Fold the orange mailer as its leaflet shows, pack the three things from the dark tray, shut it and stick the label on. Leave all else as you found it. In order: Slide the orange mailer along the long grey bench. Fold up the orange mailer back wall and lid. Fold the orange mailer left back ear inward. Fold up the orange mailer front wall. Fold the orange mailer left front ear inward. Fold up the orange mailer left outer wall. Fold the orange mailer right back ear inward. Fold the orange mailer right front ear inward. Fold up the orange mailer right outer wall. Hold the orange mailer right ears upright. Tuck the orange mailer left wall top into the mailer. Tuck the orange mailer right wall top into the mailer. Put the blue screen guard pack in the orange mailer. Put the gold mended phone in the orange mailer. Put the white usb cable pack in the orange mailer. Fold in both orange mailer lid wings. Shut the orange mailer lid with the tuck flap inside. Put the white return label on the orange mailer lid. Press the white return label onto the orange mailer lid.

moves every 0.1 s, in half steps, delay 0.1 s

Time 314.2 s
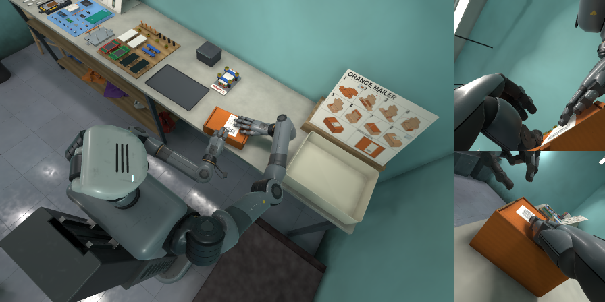C564 R551737392473594519414468539028t557603574i533643597m506653601r478643599e554679299 L516715376527546584486589456026t517475623i525432625m506432625r487460567e419710363

hold
Rr500496504
hold
Li500502500m500501500
L504510505497502501500t500498500
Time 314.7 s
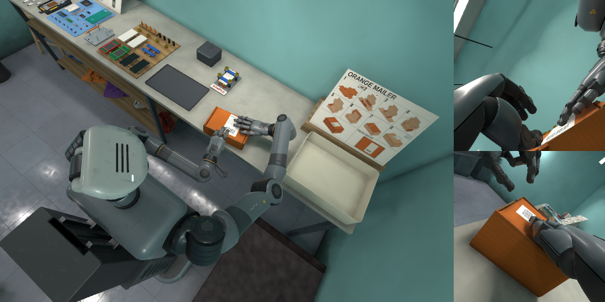C564 R551737392473594519414468539028t557603574i533643596m506653601r478643598e554679299 L517716377527546584486589456026t517475623i525432625m506432625r487460567e420710363

Ri498486513r500496504 L502518501497506501500t500500501
Rr500497503 L500524500496508503500t500496500i500503500m500504500
L498526499496510503500t500497499i500503499m500502499
L498528499496510503500t500499500i500502500m500501500
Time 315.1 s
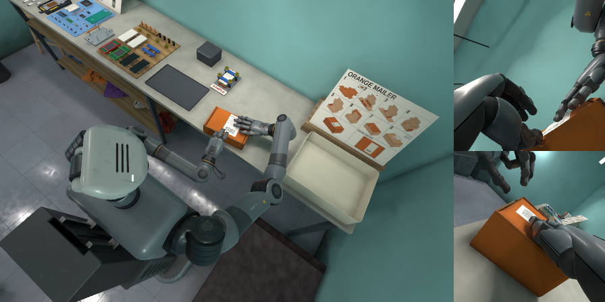C564 R551737392473594519414468539028t557603574i533643596m506653601r478643598e554679299 L516718376531548582483588455021t517472624i525435625m506435625r487460567e418710363

L501528498496510503500t500496500i500504500m500505500
Rr500497503 L501528498495510502500t500497500i500504500m500504500
L501528498495512502500t500496500i499505500m500505500
R513538498r500498503 L500528500496510503500t500496500i500505500m500505500
